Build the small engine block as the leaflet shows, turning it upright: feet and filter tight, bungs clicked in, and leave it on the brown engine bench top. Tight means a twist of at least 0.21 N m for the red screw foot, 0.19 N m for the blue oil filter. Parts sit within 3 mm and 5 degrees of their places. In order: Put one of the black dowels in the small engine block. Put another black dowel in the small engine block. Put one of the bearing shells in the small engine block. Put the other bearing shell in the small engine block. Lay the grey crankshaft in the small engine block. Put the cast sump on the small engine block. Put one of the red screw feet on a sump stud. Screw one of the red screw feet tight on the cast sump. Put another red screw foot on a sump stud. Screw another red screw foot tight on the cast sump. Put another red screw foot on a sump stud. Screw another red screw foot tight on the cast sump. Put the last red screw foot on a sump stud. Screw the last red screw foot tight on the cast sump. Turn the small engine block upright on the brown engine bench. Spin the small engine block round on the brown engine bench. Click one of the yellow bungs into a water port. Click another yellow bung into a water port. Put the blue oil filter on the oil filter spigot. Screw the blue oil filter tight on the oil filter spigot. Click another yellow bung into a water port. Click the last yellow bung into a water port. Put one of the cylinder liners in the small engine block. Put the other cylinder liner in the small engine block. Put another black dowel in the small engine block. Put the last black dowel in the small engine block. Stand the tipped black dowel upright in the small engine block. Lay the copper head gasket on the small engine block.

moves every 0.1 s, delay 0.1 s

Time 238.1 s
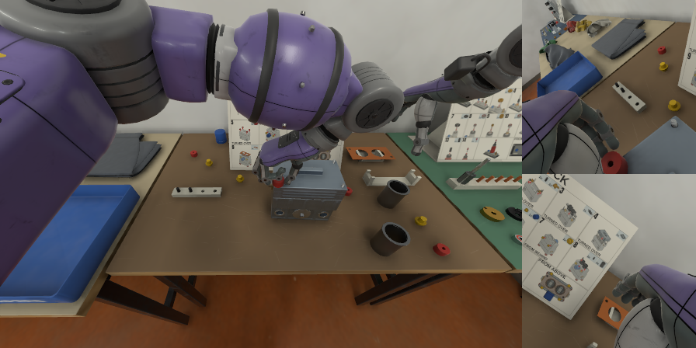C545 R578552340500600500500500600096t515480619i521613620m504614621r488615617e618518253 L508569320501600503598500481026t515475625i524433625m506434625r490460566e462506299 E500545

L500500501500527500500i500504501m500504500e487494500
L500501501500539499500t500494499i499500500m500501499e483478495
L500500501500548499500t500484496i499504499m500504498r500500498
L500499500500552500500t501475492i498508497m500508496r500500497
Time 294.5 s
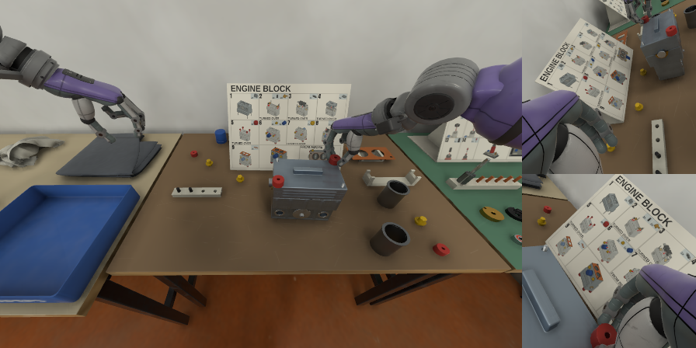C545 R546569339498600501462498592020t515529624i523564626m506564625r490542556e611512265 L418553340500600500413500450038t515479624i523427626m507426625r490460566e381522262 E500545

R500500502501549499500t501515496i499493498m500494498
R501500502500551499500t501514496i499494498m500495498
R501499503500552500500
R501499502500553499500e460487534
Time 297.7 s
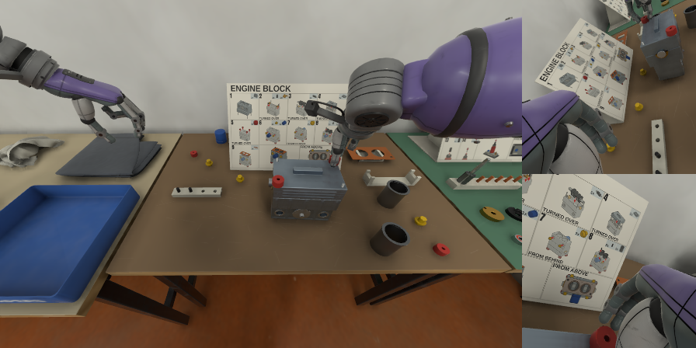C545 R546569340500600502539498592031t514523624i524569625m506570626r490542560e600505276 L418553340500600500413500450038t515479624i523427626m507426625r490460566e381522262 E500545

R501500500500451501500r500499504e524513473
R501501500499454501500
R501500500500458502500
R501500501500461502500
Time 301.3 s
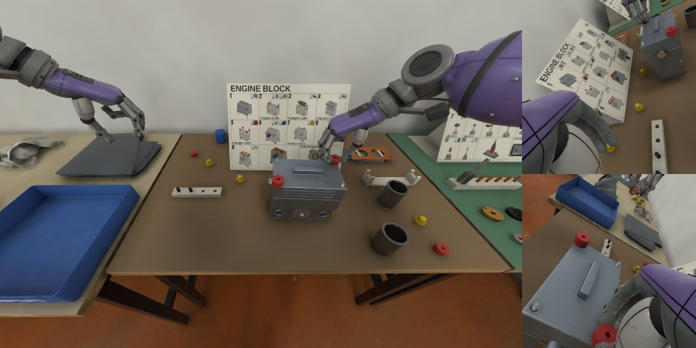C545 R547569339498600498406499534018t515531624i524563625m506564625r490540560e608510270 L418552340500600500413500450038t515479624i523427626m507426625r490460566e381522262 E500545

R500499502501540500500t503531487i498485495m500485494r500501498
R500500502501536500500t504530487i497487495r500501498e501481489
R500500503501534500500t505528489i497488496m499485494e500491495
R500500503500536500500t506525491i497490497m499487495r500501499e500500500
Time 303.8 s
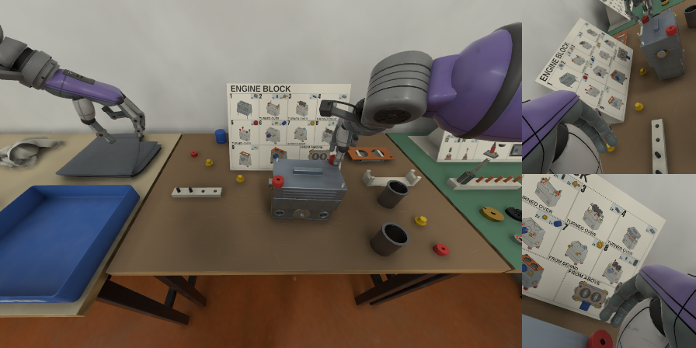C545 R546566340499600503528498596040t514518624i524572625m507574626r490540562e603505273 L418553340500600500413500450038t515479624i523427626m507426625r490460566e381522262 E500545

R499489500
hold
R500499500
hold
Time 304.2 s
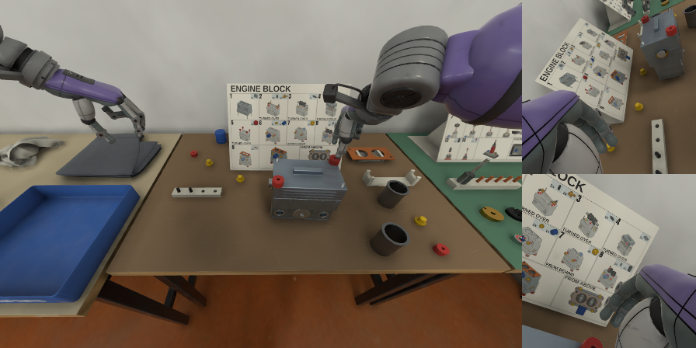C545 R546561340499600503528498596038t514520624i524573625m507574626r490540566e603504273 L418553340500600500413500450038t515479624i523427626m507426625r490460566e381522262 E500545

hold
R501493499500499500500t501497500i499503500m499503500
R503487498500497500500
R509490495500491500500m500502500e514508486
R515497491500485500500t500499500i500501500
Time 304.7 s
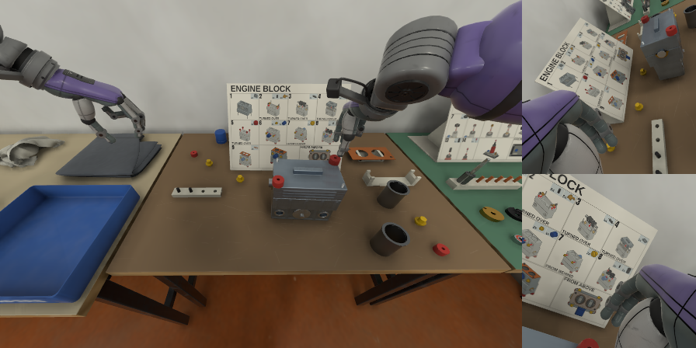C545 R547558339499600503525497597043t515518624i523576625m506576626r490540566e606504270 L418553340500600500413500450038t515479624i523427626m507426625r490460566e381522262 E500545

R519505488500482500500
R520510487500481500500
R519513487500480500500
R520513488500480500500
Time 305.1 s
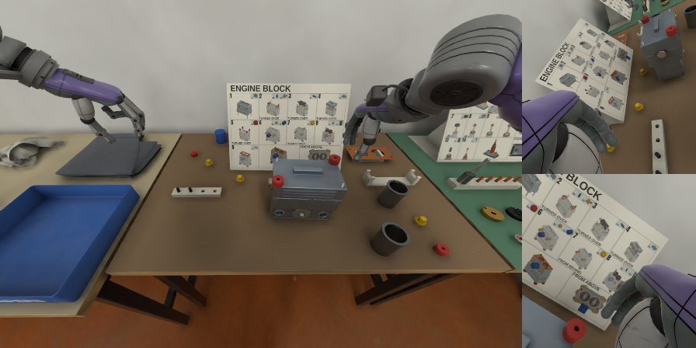C545 R554559335498600503502497600044t515517624i523576625m507576626r490540566e613510261 L418552340500600500413500450038t515479624i523427626m507426625r490460566e381522262 E500545

R520513488500480500500
R520513488500481499500
R520512487500481499500
R519512487500480500500
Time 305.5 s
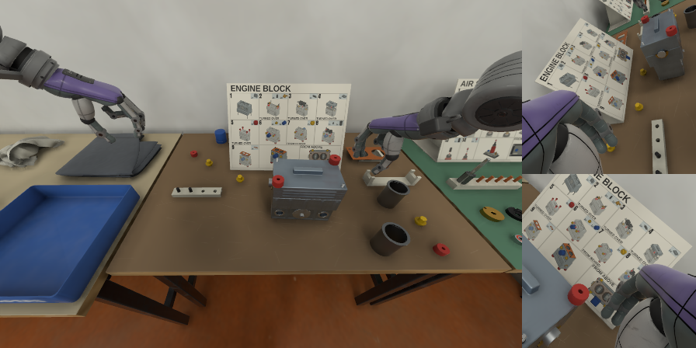C545 R563566329499600502470497595044t515517624i523576625m507576626r490540566e621520246 L418552340500600500413500450038t515479624i523427626m507426625r490460566e381522262 E500545

R520512488500480500500
R520512488499480500500
R520512488499480499500
R520513487500480499500
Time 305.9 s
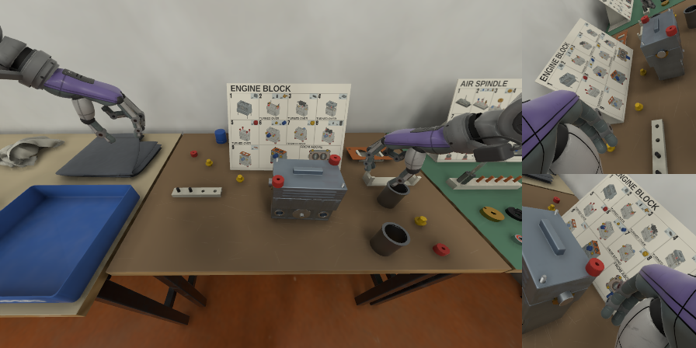C545 R572571323498600501443498582044t515517624i523576625m507576626r490540566e623525238 L418552340500600500413500450038t515479624i523427626m507426625r490460566e381522262 E500545

R519512488500481500500
R519512488500480500500
R519512488500480499500
R520512487500480499500
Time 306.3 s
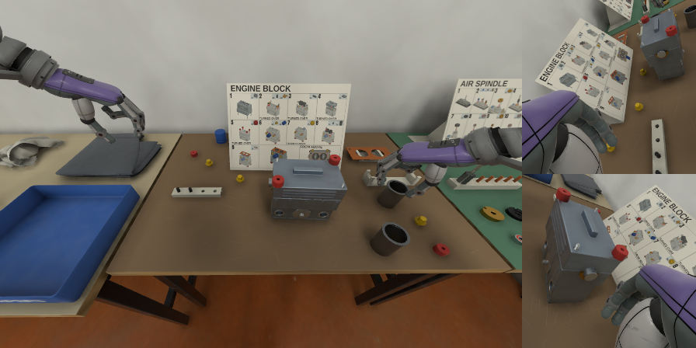C545 R579575319498600501425497566044t515517624i523576625m507576626r490540566e624526235 L418552340500600500413500450038t515479624i523427626m507426625r490460566e381522262 E500545

R520512488500480499500
R519512488500480499500
R519513488499480499500
R520513488499480500500
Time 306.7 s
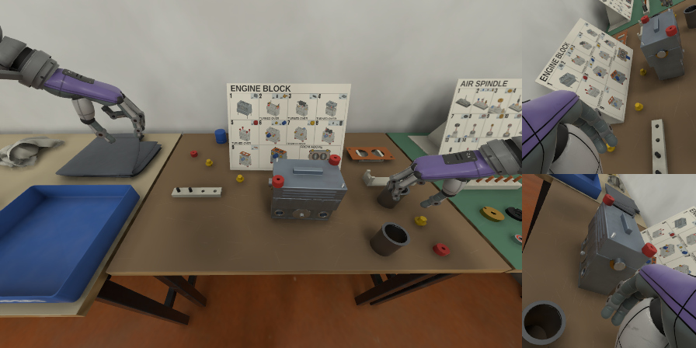C545 R588580313499600501409498541044t515517624i523576625m507576626r490540566e624527234 L418552340500600500413500450038t515479624i523427626m507426625r490460566e381522262 E500545

R520512488500481500500
R520512487500481499500
R519513487500480499500
R519513488499480499500
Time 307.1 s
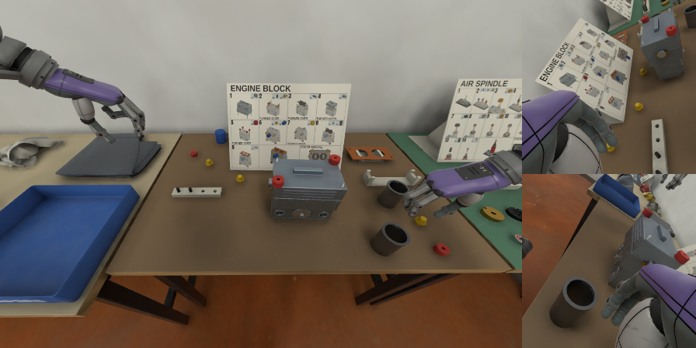C545 R596586308499600501401498513044t515517624i523576625m507576626r490540566e623527236 L418552340500600500413500450038t515479624i523427626m507426625r490460566e381522262 E500545

R520512488499480499500e499497511
R520512488500480499500e499497510
R520512487500480499500e499497510
R519512487500481499500
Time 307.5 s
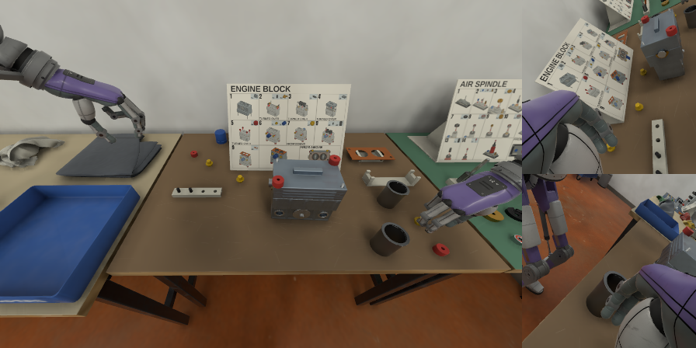C545 R605592302499600500402499480044t515517624i523576625m507576626r490540566e623527241 L418553340500600500413500450038t515479624i523427626m507426625r490460566e381522262 E500545

R518511489500481500500
R517512489499482500500
R513509492499487499500
R508505495500492499500
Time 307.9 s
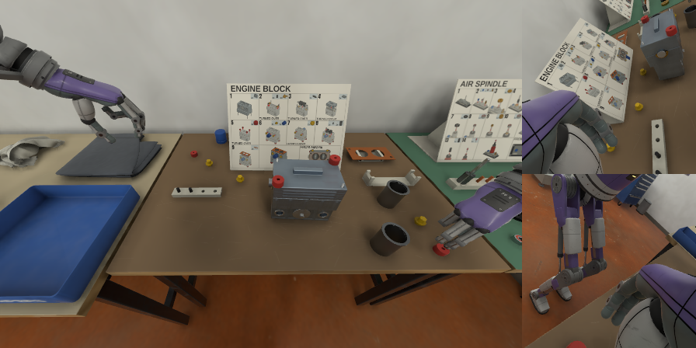C545 R612596297499600500410499457044t515517624i523576625m507576626r490540566e622527244 L418553340500600500413500450038t515479624i523427626m507426625r490460566e381522262 E500545

R504502497500496499500
hold
hold
hold
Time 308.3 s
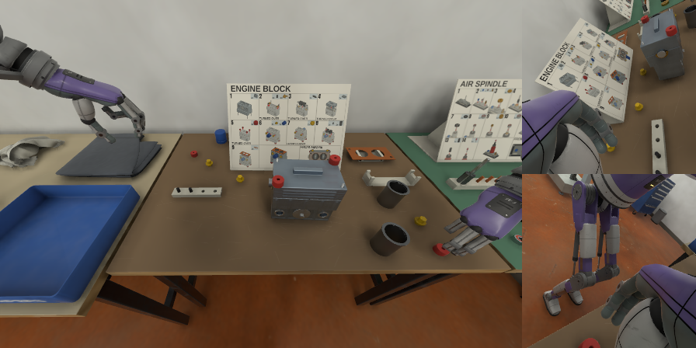C545 R615598296500600500413500450044t515517624i523576625m507576626r490540566e622527245 L418553340500600500413500450038t515479624i523427626m507426625r490460566e381522262 E500545

R500503501
R500507501
R500513501
R499517502501500500500
R499520501
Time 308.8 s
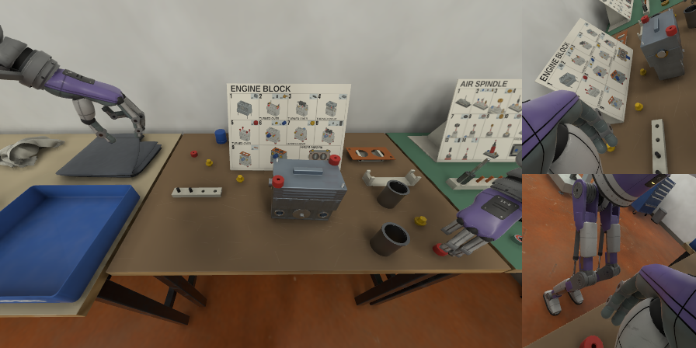C545 R614602296500600500413500450044t515517624i523576625m507576626r490540566e621528247 L418553340500600500413500450038t515479624i523427626m507426625r490460566e381522262 E500545

R500518501
R500513500
R500508500
hold
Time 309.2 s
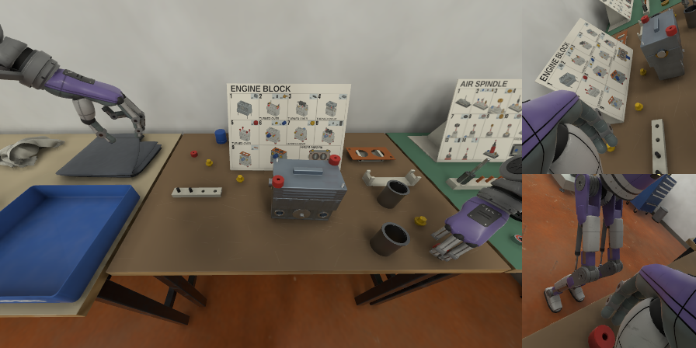C545 R614608296500600500413500450044t515517624i523576625m507576626r490540566e620530249 L418553340500600500413500450038t515479624i523427626m507426625r490460566e381522262 E500545

hold
hold
R500500500t500506500i500495500m500494500
hold
Ri500495500m500494500
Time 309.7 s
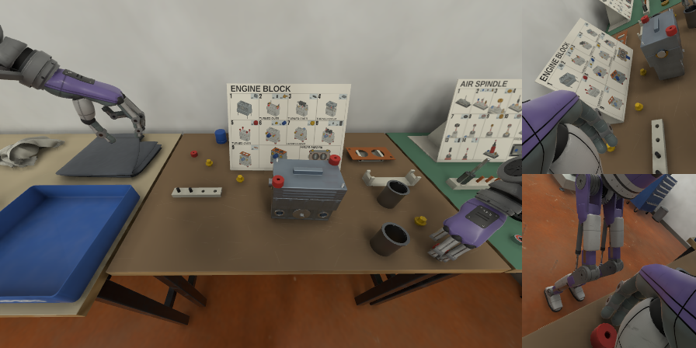C545 R614609297500600500413500450039t515520624i524574625m507574626r490540566e620530249 L418553340500600500413500450038t515479624i523427626m507426625r490460566e381522262 E500545

Rt500504500i500495500m500494500
Rt500504500i500495500m500494500
Rt500504500i500495500m500494500
Rt500505500i500495500m500494500
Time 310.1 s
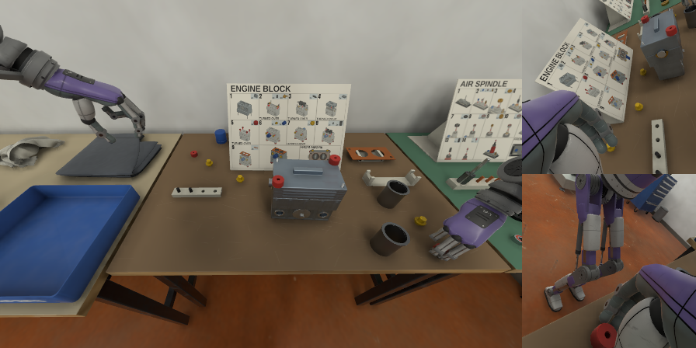C545 R614609297500600500413500450027t515525625i524567625m507566626r490540566e620530249 L418553340500600500413500450038t515479624i523427626m507426625r490460566e381522262 E500545

Rt500505500i500495500m500494500
Rt499500500i500495500m500499499
Ri500494500
Rt500510498i500497499m499494498
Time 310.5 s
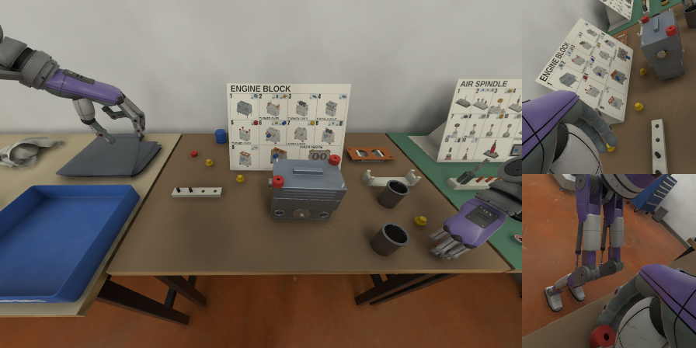C545 R614609297500600500413500450022t515526625i524563626m507563626r490540566e620530249 L418553340500600500413500450038t515479624i523427626m507426625r490460566e381522262 E500545

Rt502519495i499495498m499491497r500500497
Rt502517496i499497498m499492498
Rt502517495i499495498m500492497r500500497
R500499500i499494498m500491496r500500497
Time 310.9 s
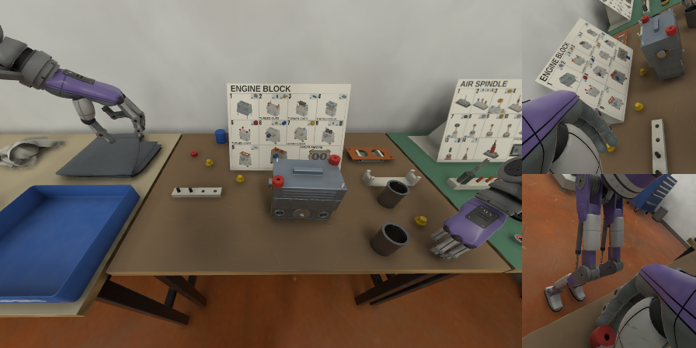C545 R614609297500600500413500450020t515528625i524562625m506563626r490540564e620530249 L418553340500600500413500450038t515479624i523427626m507426625r490460566e381522262 E500545

R500497500i499493498
R500493500r500500497
R500489500t500516496r500501497
R500488500
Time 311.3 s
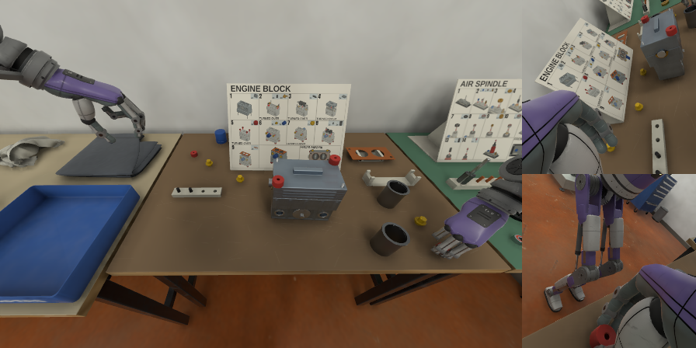C545 R614607297500600500413500450020t516528624i524562625m506563626r490540560e621529248 L418553340500600500413500450038t515479624i523427626m507426625r490460566e381522262 E500545

R500491500r500501497
R500495500
hold
R500499500t500516495r500501499
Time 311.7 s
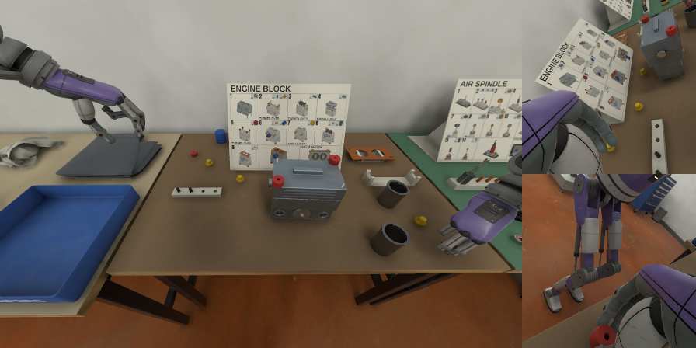C545 R614604297500600501413500450020t516528625i524562625m506562626r490542557e621529247 L418553340500600500413500450038t515479624i523427626m507426625r490460566e381522262 E500545

hold
hold
R500494500
R500486500
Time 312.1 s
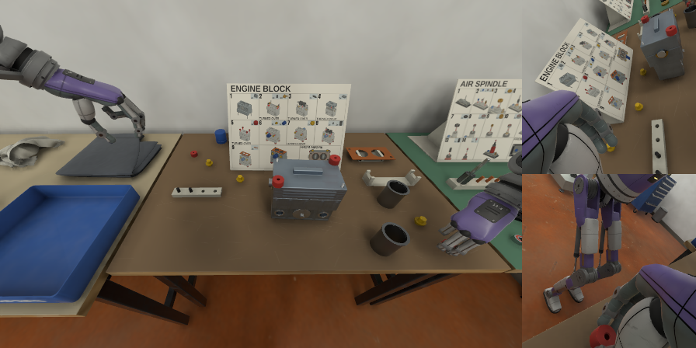C545 R614603296500600500413500450020t516528624i524562625m506563626r490542556e621529247 L418553340500600500413500450038t515479624i523427626m507426625r490460566e381522262 E500545

R500474500
R500463500
R499456500t500517495m500490496r500501500
R500452500t500519494i499492497m500489495
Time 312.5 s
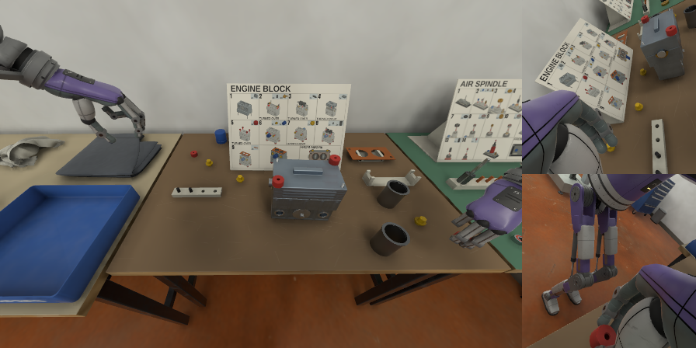C545 R614591297500600501413501450020t516528624i524562625m506563626r490542556e622527243 L418553340500600500413500450038t515479624i523427626m507426625r490460566e381522262 E500545

R500454500t501521493i498491497m499488495
R500459501t501522493m499487495
R500470501
R500480500
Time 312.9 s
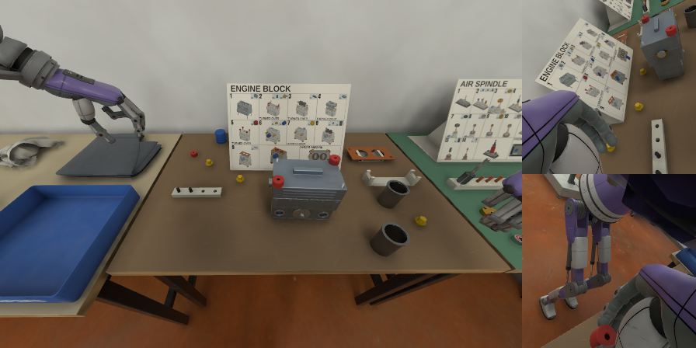C545 R614572297500600501413501450019t516528624i523562625m506562626r490543556e622525241 L418553340500600500413500450038t515479624i523427626m507426625r490460566e381522262 E500545

R500491500t500519494i499493498m499489495
Rt500516496i499494499m499490496
hold
Ri499494498
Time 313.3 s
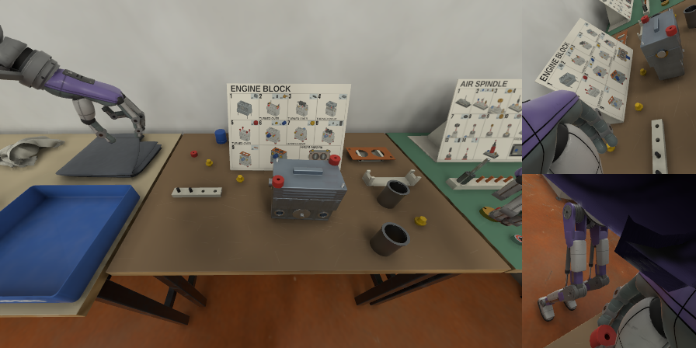C545 R614568297500600501413500450020t516528624i523562626m506562626r490543556e622524241 L418553340500600500413500450038t515479624i523427626m507426625r490460566e381522262 E500545

hold
B500496500
B500490500
B499482500
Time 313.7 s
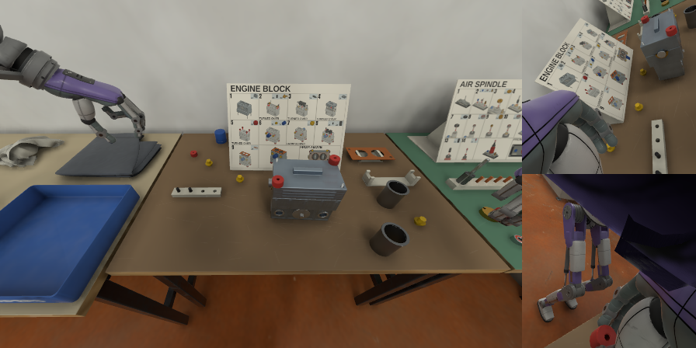C545 R615568297500600500413501450020t516528625i523562625m506562626r490543556e622524241 L418553340501600500413500450038t515479624i523427626m507426625r490460566e381522262 E500545

B499476500
B499470500
B499468501
B499467501
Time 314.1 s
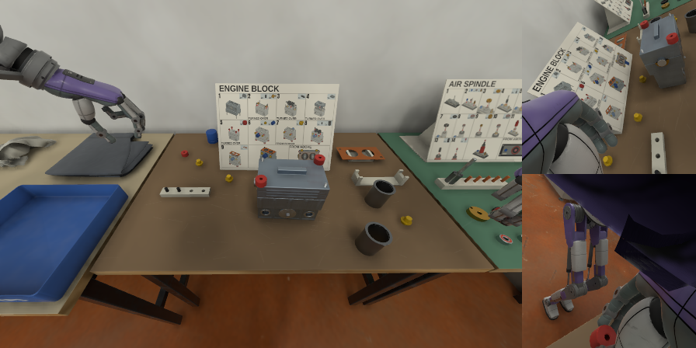C545 R614568297500600500413500450020t516528625i523562625m506562626r490543556e621524242 L418553340500600500413500450038t515479624i523427626m507426625r490460566e379522262 E500545

B498467500
B498469500
B499472500
B500477500
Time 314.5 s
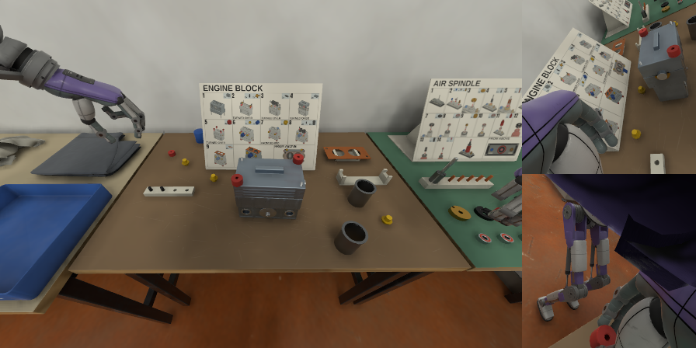C545 R614569297500600501413500450020t516528625i523562625m506562626r490543556e621524242 L418553340500600500413500450038t515479624i523427626m507426625r490460566e379522262 E500545

B500484500
B499492500
hold
hold
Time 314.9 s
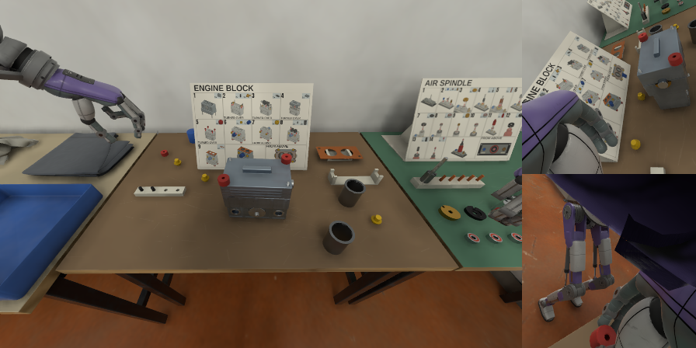C545 R614569297500600500413500450020t516528625i523562625m506562626r490543556e622524242 L418553340500600500413500450038t515479624i523427626m507426625r490460566e380522262 E500545

hold
Rt499516495m500490495
R500500500
hold
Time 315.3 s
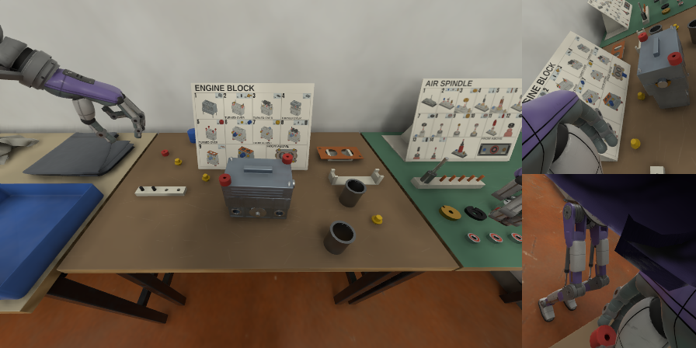C545 R614569297500600500413500450020t515528625i523562625m506562626r490543556e622524241 L418553340500600500413500450038t515479624i523427626m507426625r490460566e381522262 E500545

hold
hold
R494500501500497500500
R485499503500494500500
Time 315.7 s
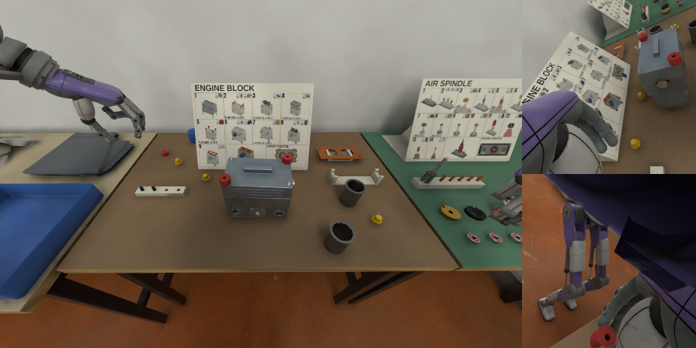C545 R613568297500600500414500449020t515528624i523562625m506562625r490543556e622524242 L418553340500600500413500450038t515479624i523427626m507426625r490460566e381522262 E500545

R471498507500489500500
R461498509500485500500
R454498511500482501500
R452498510500482501500t500517495m499489495
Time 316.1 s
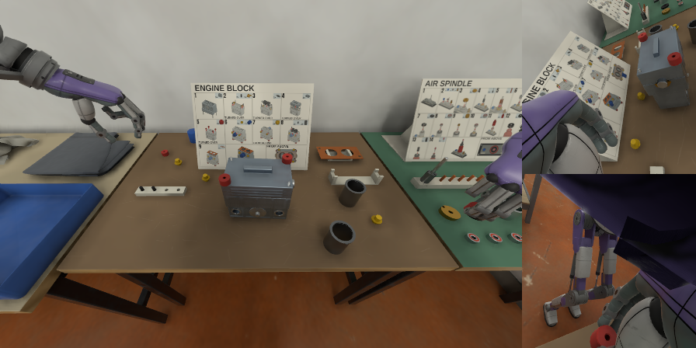C545 R601568300500600501424501435020t515528624i523562625m506562625r490543556e621523246 L418553340500600500413500450038t515479624i523427626m507426625r490460566e381522262 E500545

R451498511500481501500t501519494i499493498m499488495e487490530
R451498511500481501500t501522493m499487494
R450497511500481501500t501519494m500488495
R451498511500481501500t501521493m500487494
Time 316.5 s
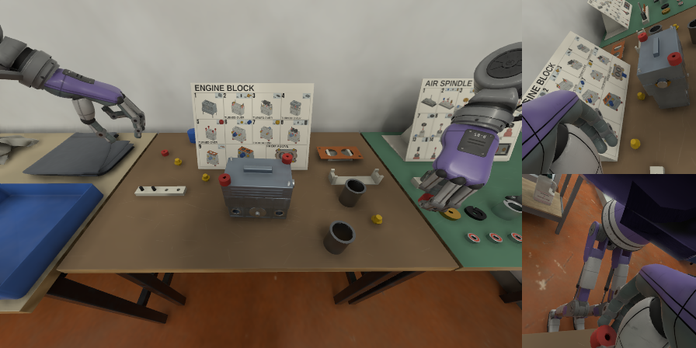C545 R577567305499600500448500415019t515528624i523562625m506562625r490543556e614519262 L418553340500600500413500450038t515479624i523427626m507426625r490460566e381522262 E500545

R451498511500481501500t501522493i499492497e475491537
R451498511500482501500e472490536
R451497511500481500500t500519495i499493498m500488495e468491536
R452498511500481501500t500516495i499495498m500489495e466495534
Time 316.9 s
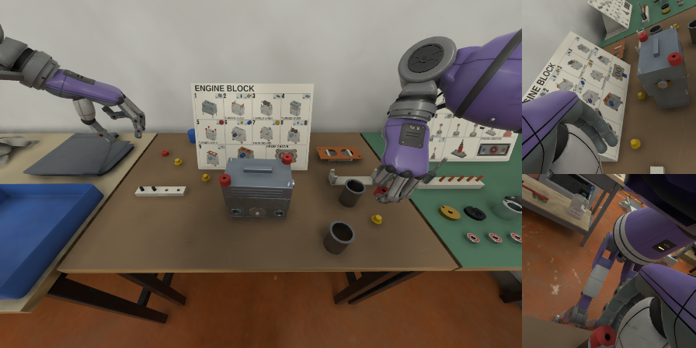C545 R559566309499600500470499405019t515528624i523561625m506562625r490543556e606516274 L418553341500600500413500450038t515479624i523427626m507426625r490460566e381522262 E500545

R451497511500481501500t500516496i499495499e461495534
R452497511500482501500t500517495e460496530
R451498511501481501500t500516496m499490496e455496529
R450498511501481501500e451497527
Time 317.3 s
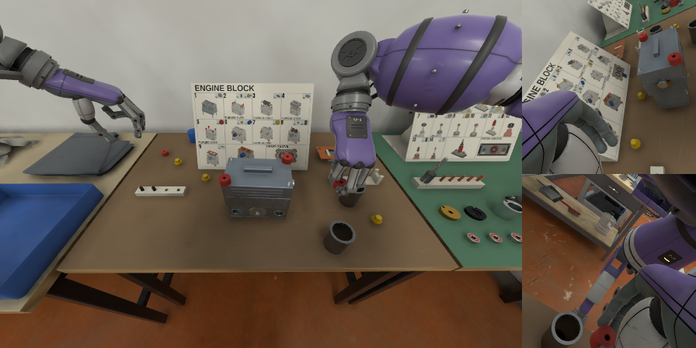C545 R538565314498600499498499400020t515527625i523562625m507562625r490543556e589514288 L418553341500600500413500450038t515479624i523427626m507426625r490460566e381522262 E500545

R453498510500482500500e450492521
R456498509500483500500e451490516
R468498507501488501500e462493511
R480499505501492501500
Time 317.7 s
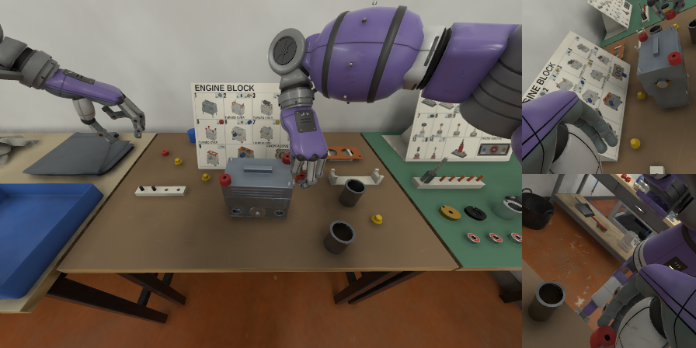C545 R518564318498600498524499403020t515527625i523562625m506562625r490543556e568511298 L418553341500600500413500450038t515479624i523427626m507426625r490460566e381522262 E500545

R491500502
hold
Rt501516495
hold
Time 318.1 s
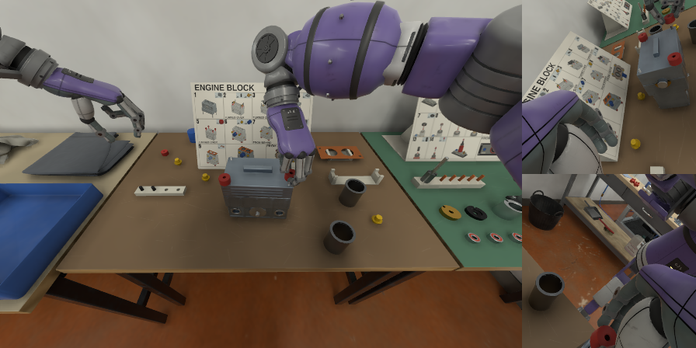C545 R515564319498600499529500404020t515527625i523562625m506562625r490543556e562510299 L418552340500600500413500450038t515479624i523427626m507426625r490460566e381522262 E500545

R500501500
R500506501500499499500
R499511501501499499500
R499513501
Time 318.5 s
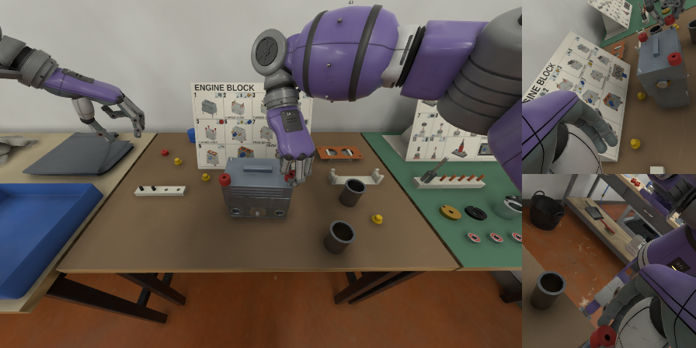C545 R515566319498600499529500404020t515528624i523562625m506562625r490543556e562511300 L418552340500600500413500450038t515479624i523427626m507426625r490460566e381522262 E500545

R500510500
R500506500
Rt501517495m499489495
Rt501520495i499494498m499488495
Rt501522493i499493497m500487494
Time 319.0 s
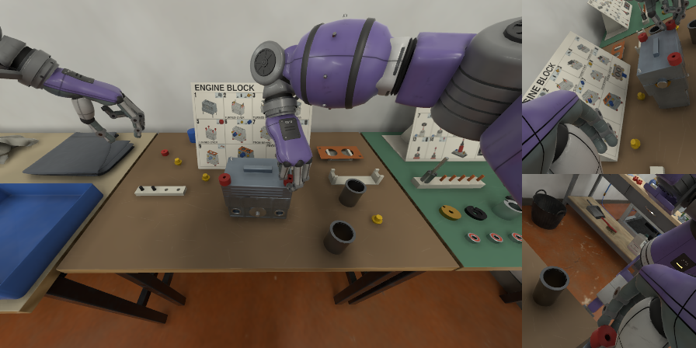C545 R515568319498600500529500404019t515528624i523561625m506562625r490543556e562513300 L418552340500600500413500450038t515479624i523427626m507426625r490460566e381522262 E500545

Rt501523493i499492497m500487494
R500502500500501499500t501520494i499493498
R500501500500507499500t501518495i499495499m499489495
R500501500500516500500t500516496i499496499e508499498
R500502500500531501500t500515496m499490496
